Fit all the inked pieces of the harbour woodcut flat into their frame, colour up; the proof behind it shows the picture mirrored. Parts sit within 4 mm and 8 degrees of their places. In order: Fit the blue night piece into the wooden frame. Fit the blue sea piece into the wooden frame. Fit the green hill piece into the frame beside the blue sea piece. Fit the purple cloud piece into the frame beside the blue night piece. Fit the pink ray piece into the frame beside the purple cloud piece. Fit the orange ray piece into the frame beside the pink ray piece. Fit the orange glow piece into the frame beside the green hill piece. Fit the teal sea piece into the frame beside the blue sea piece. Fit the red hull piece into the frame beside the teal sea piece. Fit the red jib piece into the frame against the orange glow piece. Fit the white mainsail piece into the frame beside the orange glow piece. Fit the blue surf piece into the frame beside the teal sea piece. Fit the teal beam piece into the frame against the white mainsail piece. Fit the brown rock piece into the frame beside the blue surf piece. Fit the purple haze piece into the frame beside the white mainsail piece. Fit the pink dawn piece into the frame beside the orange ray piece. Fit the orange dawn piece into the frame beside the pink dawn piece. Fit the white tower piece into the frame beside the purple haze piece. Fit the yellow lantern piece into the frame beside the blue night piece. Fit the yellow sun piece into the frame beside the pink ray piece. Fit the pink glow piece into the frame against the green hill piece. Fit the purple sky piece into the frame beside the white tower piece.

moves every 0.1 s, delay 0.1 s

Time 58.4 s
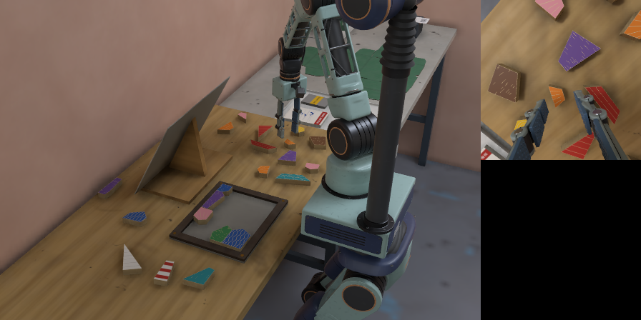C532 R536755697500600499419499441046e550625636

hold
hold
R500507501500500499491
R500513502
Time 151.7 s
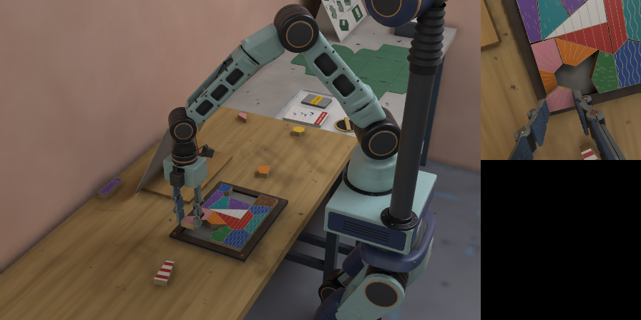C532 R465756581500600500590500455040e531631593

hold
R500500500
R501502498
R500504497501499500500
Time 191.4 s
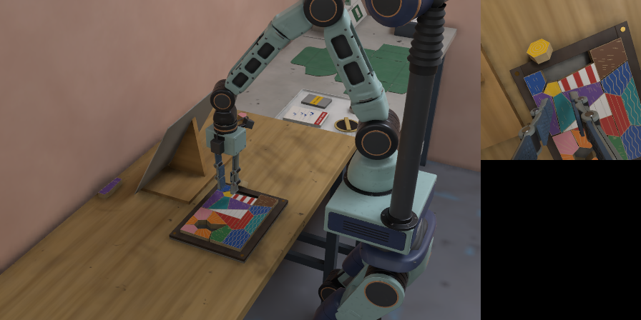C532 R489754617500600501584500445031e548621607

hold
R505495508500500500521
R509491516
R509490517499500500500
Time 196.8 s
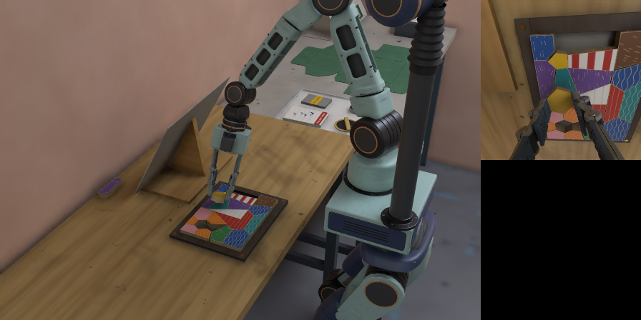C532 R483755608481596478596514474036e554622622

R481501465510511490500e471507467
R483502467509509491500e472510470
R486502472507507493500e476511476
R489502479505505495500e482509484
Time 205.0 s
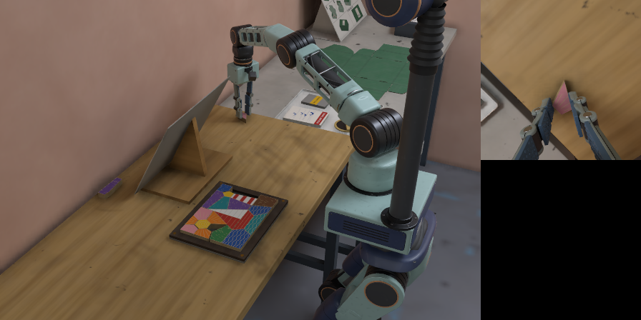C532 R499764745500600500422500438028e538675670

R501489498
R503479492500498500500
R508479477499494500500
R513485462499491500500
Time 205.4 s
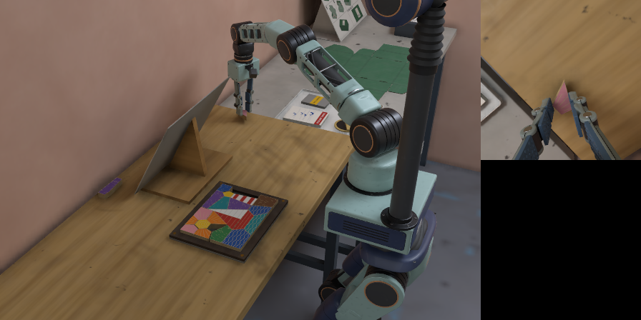C532 R500759744500600501423500437027e539670668

R516491453500489499500e504448465
R518495450500488499500
R518498448499488499500
R518499447498487499500
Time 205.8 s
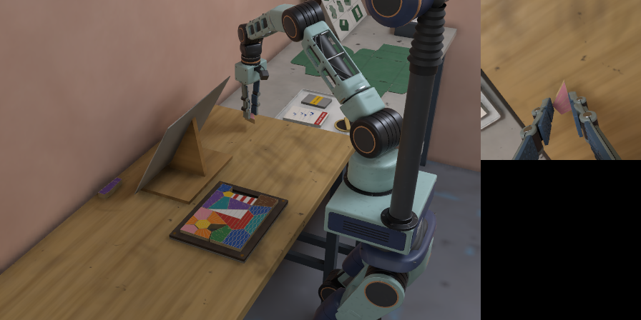C532 R506755725499600501434501425027e542647654

R513500447498486499500
R509500446499486499500
R505500446499486499500
R500500446499485499500
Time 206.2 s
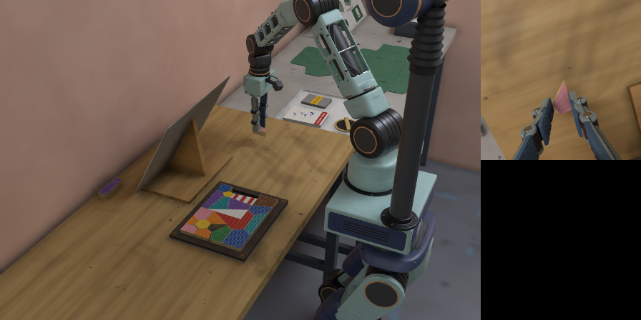C532 R513754701500600501451501413027e548632640

R496500447499485499500
R492499447499485500500
R488500447499484500500
R485500448499484500500
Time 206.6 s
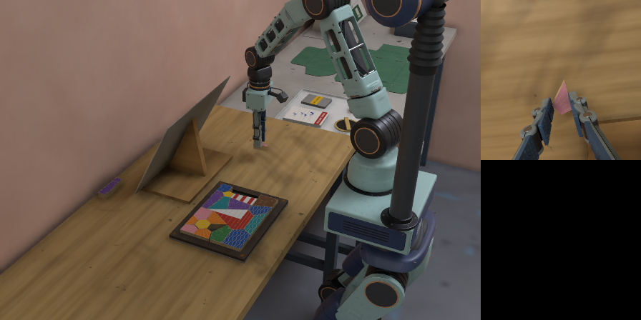C532 R512754678500600501473501404027e552625628

R483500449499484500500
R482500450499485499500
R481500449499485500500
R481500448499484500500
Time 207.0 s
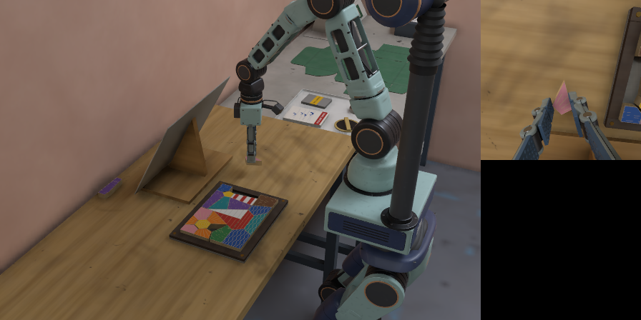C532 R505754655500600501496501400027e554621619

R482499449499484500500
R482500449499485500500
R482500449500486500500
R482500450500486500500
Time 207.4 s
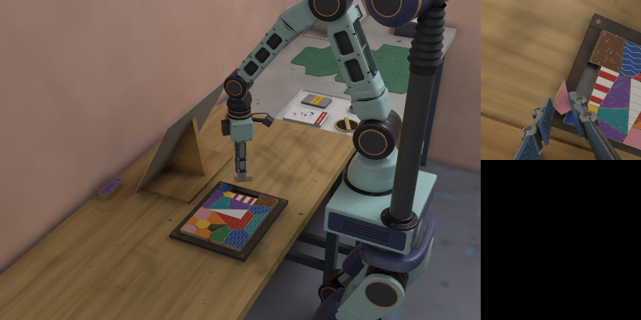C532 R497754632500600501521500402027e553620612

R481500449499486500500
R481501449499487500500
R482501449499488501500
R482500450499488501500
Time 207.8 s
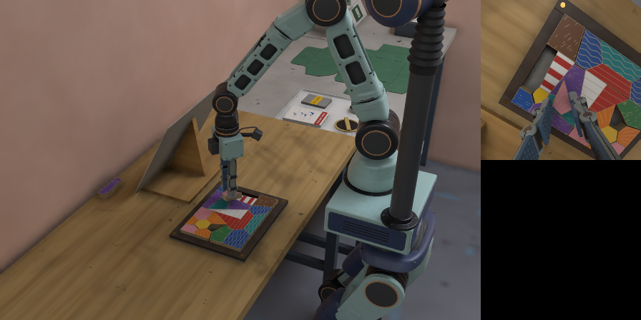C532 R490755609501600501541501409027e549621605

R484500455499489500500
R486502462499492500500
R489502471499494501500
R493502480500496501500
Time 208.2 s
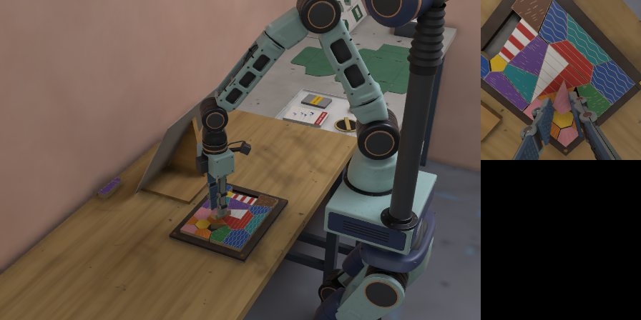C532 R483755589500600501555500416027e543623600

R497501490
R499501497499499500500
hold
hold
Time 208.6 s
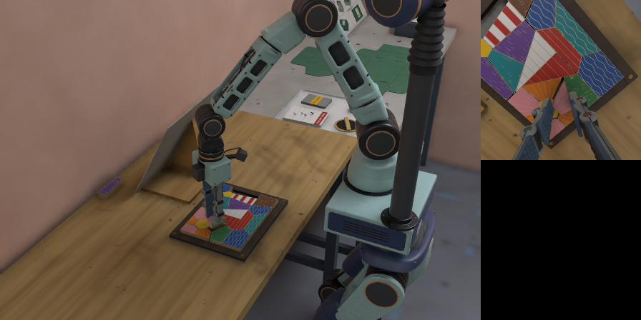C532 R481755583500600500558500419027e542624598

R500503501
R500505501
R500505501
R500505500
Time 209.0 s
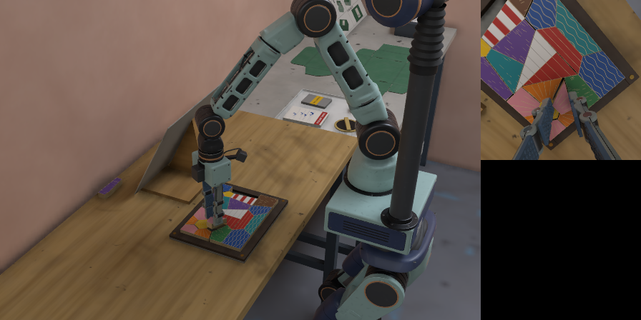C532 R481757584500600500558500419027e541625599

R500505500
R500506500
R500508500
R501509500
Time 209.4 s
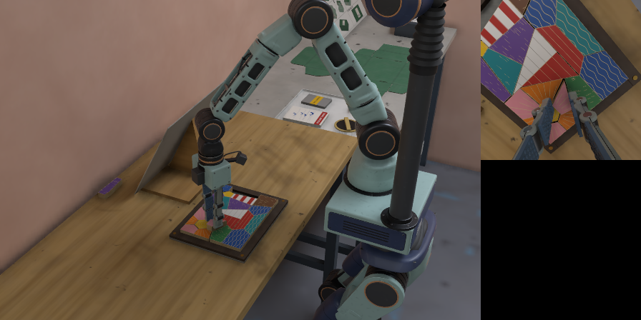C532 R481759584500600500558500419027e539626599

R501506500
R500502500500499500500
hold
hold
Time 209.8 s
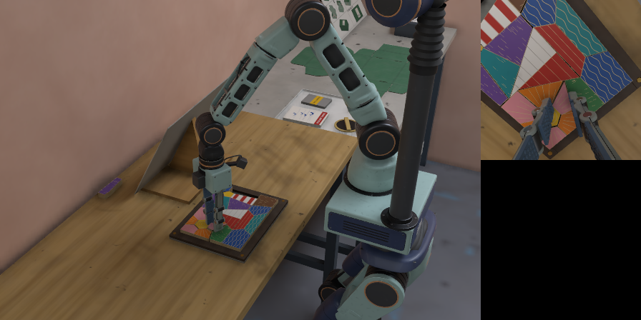C532 R481761584500600500559500419027e538627598

R500500500500500500510
R500500500500500500506
hold
hold
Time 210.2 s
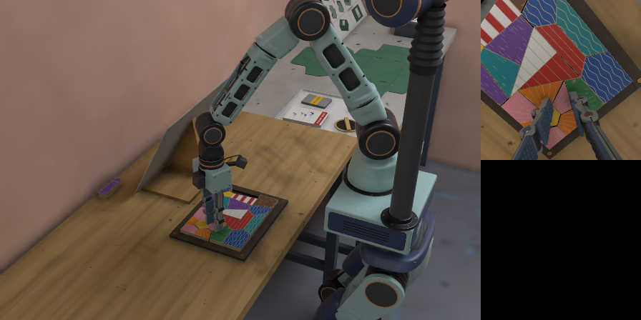C532 R481761584500600500559500419034e538627598

hold
hold
R495490500500502500540
R487481501500504501540
R470482502499507502540
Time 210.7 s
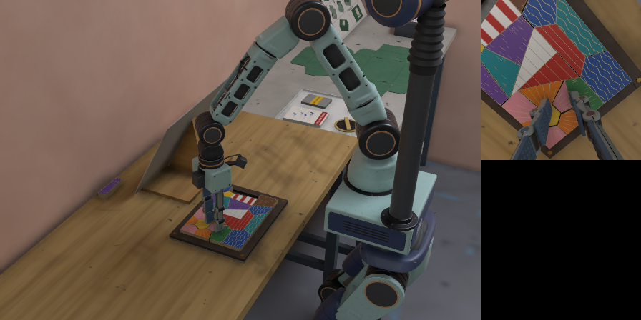C532 R480760584500600500558500418034e538626598

R454490503498511502540
R445496503498514503540
R444498503499515504538
R444499503499516505500
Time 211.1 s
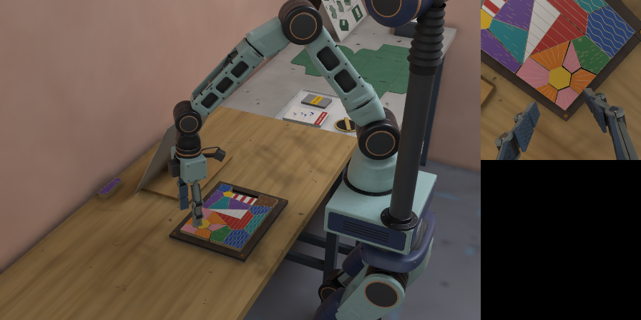C532 R459754585496600498542500409089e529633599

R444501503499517505500
R444501504499517506500
R445501505499517506500
R445500509500518506500
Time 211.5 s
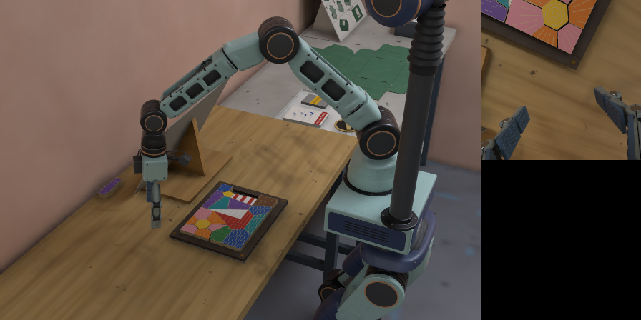C532 R438754586490599498521500402105e520641597

R446501515500518506500
R451501524500517507500
R458501535501517507500
R469500544501517506500
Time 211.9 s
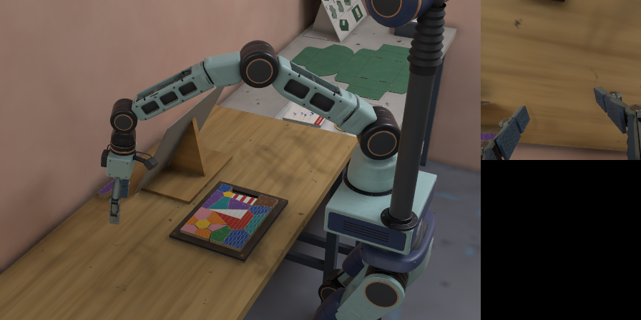C532 R415754592482598501494500400105e509656596

R480500550501516506500
R488500556502516506500
R494501555502515505500
R497502549502512504500
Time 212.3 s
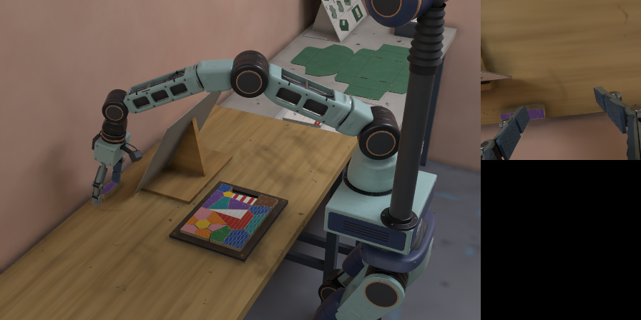C532 R404754613476597508469500405105e505663602

R498504542502510503500
R498506529501507502500
R499507519501504502500
R500505509501502501500
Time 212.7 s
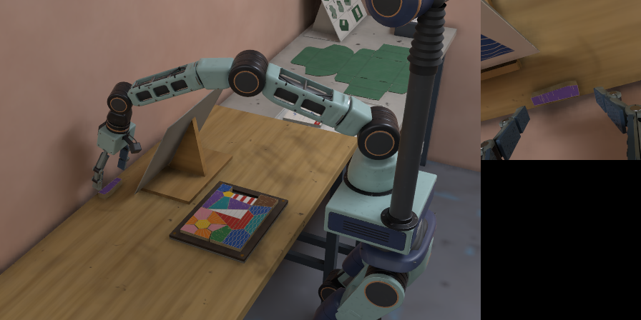C532 R403756631474596513454500411105e504666608

hold
hold
hold
R498506500
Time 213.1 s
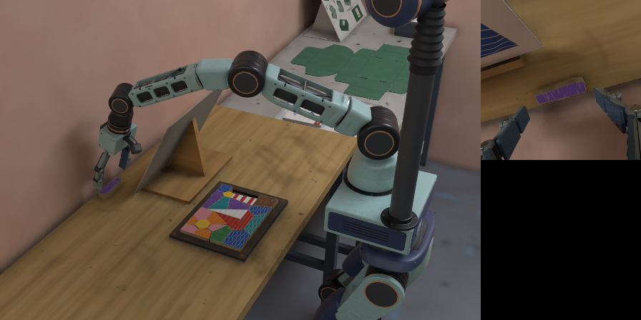C532 R403757634473595514453500412105e504666608

R496512501
R496514501
R498513500
R499511500
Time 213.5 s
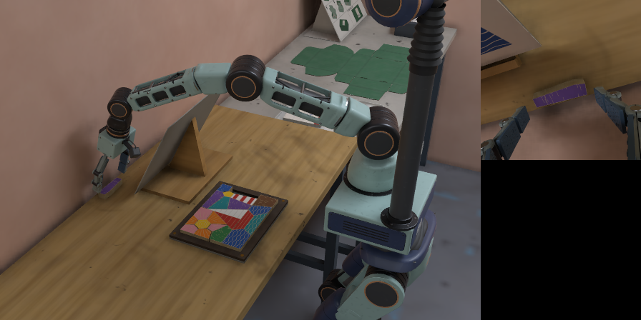C532 R402761634473595515453500412105e503670609

R500510500
R501506500
R500502500
hold
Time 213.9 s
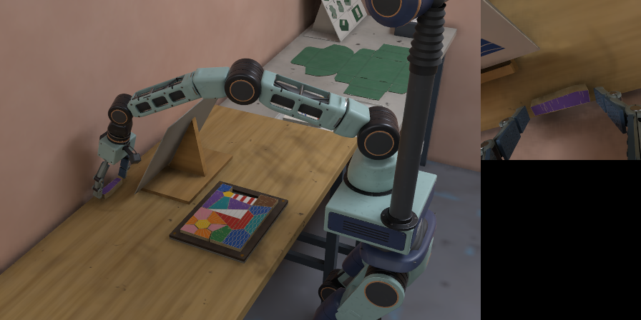C532 R402765634473595515453500412105e502672609

hold
R500500500500500500478
hold
hold
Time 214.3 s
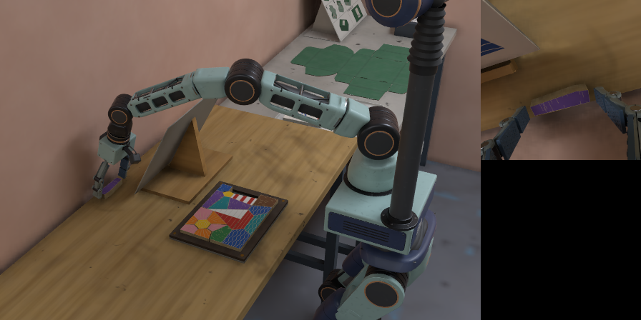C532 R401765634473595515453500412103e502672609

hold
hold
hold
R500498499500500500494
R500489497
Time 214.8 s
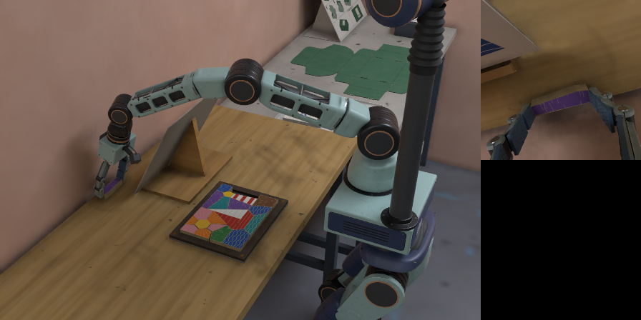C532 R401765634473595515453500412088e502672609

R500479490
R501479471
R500486452
R500493441
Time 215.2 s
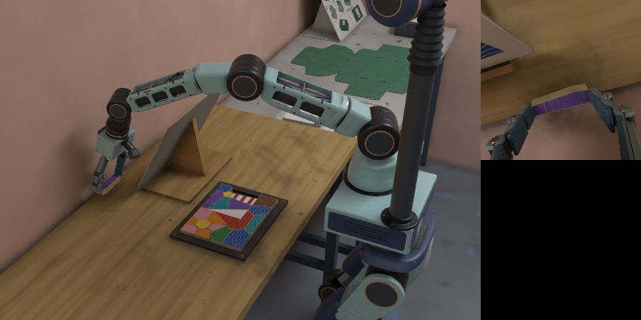C532 R402758628473595514453500412088e503667605

R500497438
R500499438
R501500438
R506500438
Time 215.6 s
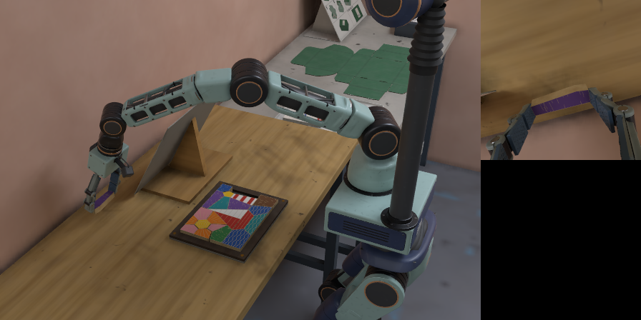C532 R402756601473595515453500412088e505665591

R514500442
R530499457
R546499474500501500500e530459477
R555498499500507500500e533457484
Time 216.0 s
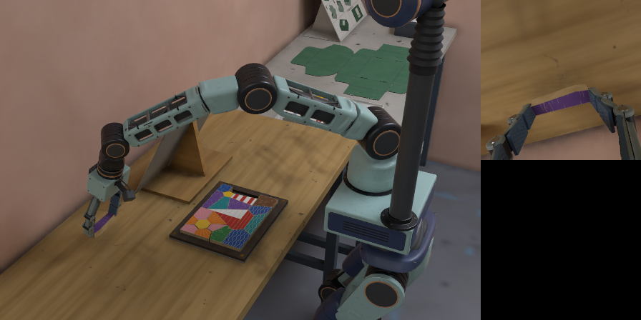C532 R409757577473595515453500412088e510659577

R558499518499515499500
R558500529499523498500
R556500532500528498500
R555500532501531499500
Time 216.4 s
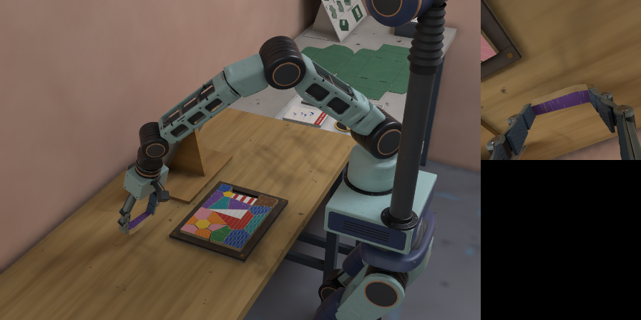C532 R434756582475595519436498423088e524642573

R555499534501533499500
R555499534501535498500
R555500533500535498500
R555500533500535499500
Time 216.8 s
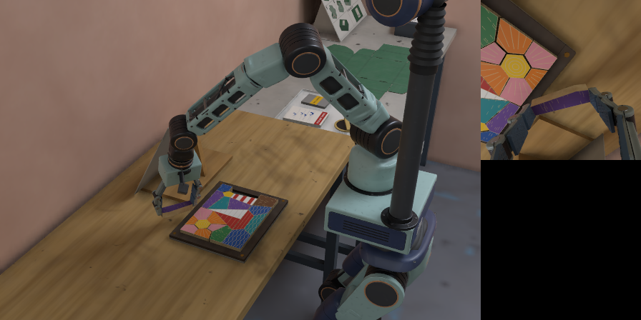C532 R461756598490595528405499469088e536633570

R555499533501535499500
R554499532501532499500
R551500530501529499500
R544500526500524499500
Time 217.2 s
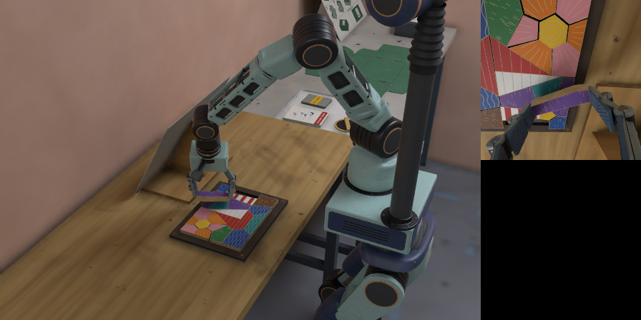C532 R482756611503595530401499513088e541629571

R537501522500518499500
R527502517500513499500
R517502510501508499500
R509501505501504499500
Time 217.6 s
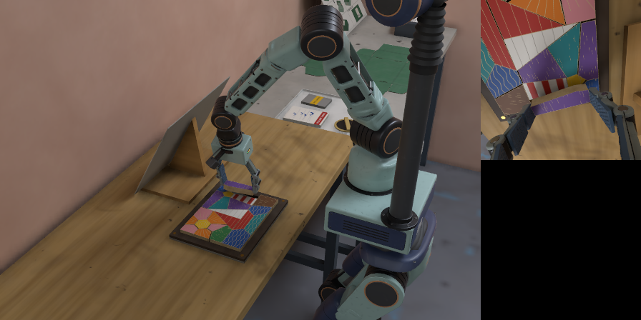C532 R499757621511596527409499541088e544627574

hold
hold
hold
R500503501
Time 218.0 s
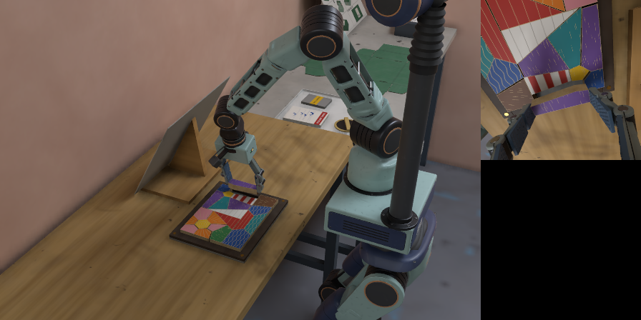C532 R501757622513595527410500544088e544627574

R501506502499500500500
R501506501
R500506500
R500506500
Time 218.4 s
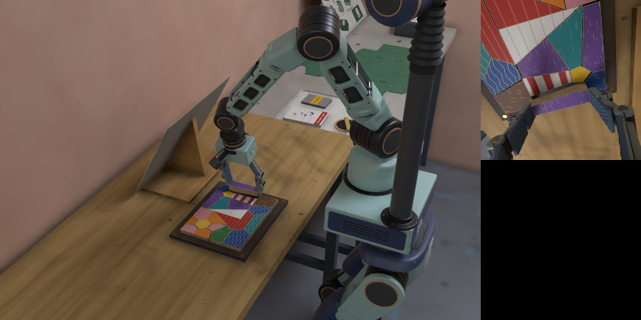C532 R501759623513596526410500544088e542627574

R500506500
R500505500
R500505500
hold
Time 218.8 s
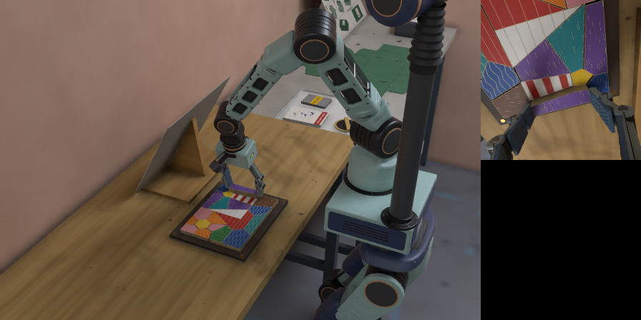C532 R501762623513596526410500544088e540629574

hold
hold
R500501500500500500510
R500501500500500500506
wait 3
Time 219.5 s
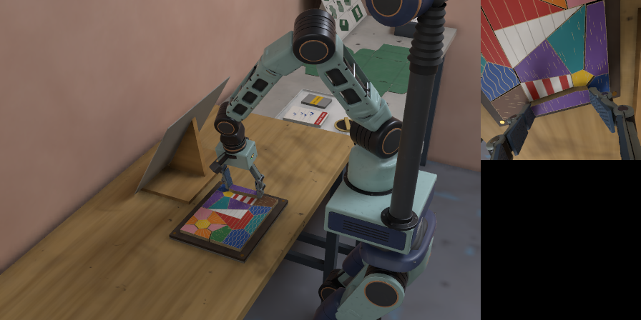C532 R501762623513596526410500544088e540629574

R500500500
hold
hold
R500490500
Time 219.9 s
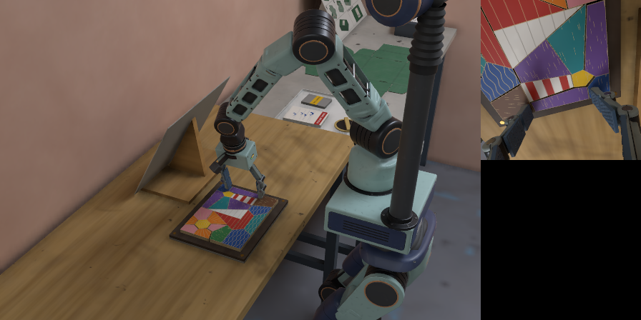C532 R501763623513596526410500544094e539629574

R500479500499500500500
R499469497495500502500
R497463495491500505500
R495465487489500506500
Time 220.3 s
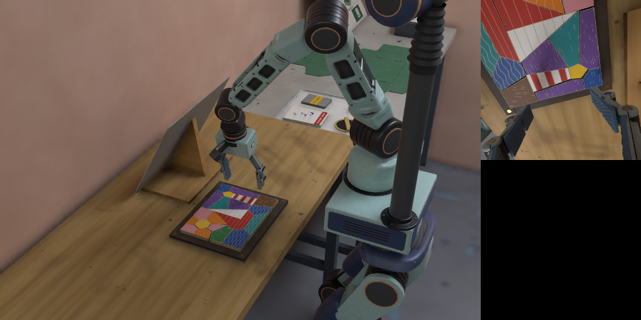C532 R501752622510597521410500544094e547624577

R492472479488500506500
R489484474489500505500
R490494474491500503500
R492500480494500502500
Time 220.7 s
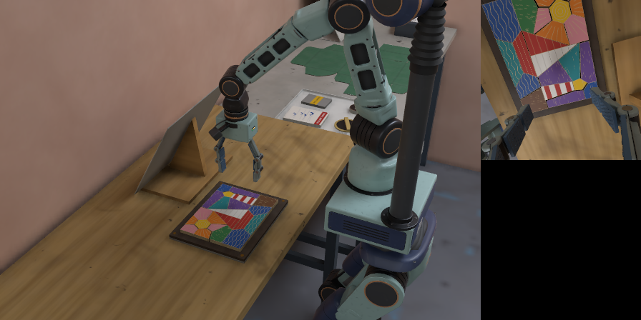C532 R497742613502600505410500544094e560617587

R494501487496500502500
R497500493
hold
hold
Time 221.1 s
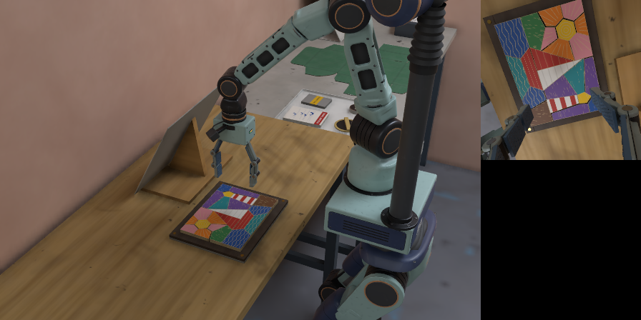C532 R495742607500600500410500544094e560617587

hold
hold
hold
hold
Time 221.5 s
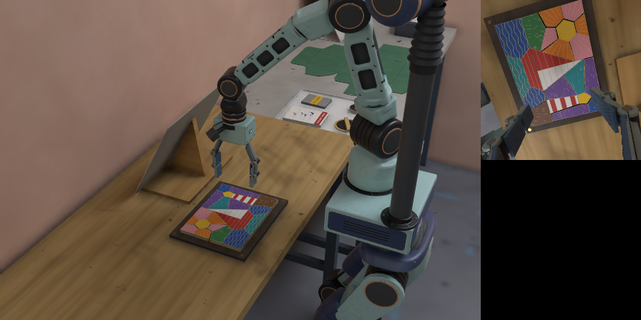C532 R495742607500600500410500544094e560617588

hold
hold
hold
hold
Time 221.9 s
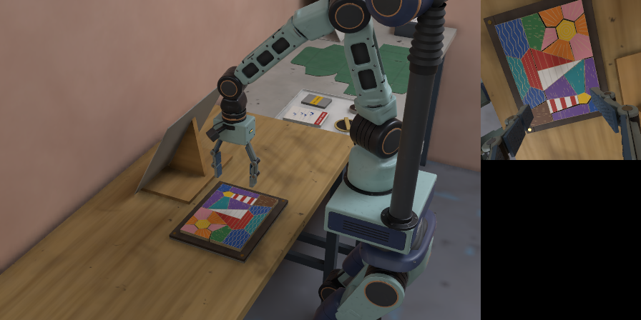C532 R495742607500600500410500544094e560617588

done
